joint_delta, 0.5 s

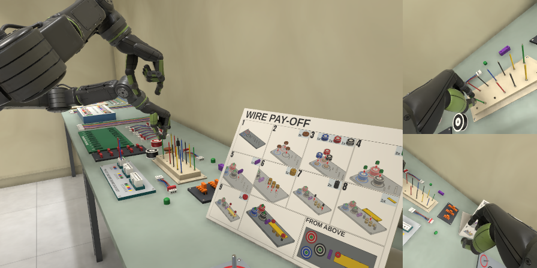R joints 115 48 -82 104 -99 90 -125, 501 -195 328, 1 0 -100, 100 0 1, 20, tips 15 22 124, 15 71 125, 7 44 74, -10 40 66, -21 40 59. L joints 77 33 -71 80 50 -71 47, 646 170 113, 4 -1 -100, -100 0 -4, 0, tips 15 -37 125, 16 -52 126, 6 -44 71, -10 -41 63, -21 -39 57. Torso joints 358. Base. Camera 266 -1018 424, 40 88 -24, 90 -42 -5

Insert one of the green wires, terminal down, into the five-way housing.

R500500500500500500500499t500499500i500501500m500499500l500500500 L527509518568513430530500t500497500i500503499m500500500r500500500l500500500 B500500500
